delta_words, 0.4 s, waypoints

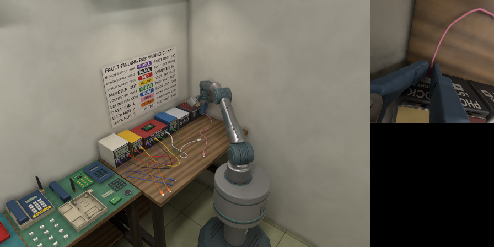R 129 1037 1923, -6 100 0, -65 -4 -76, 11. Base. Camera 1087, -1 51 86, 100 1 0

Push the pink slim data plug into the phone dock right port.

R left 7 down 1 away 5 tipaway 0 close 5 B500500500
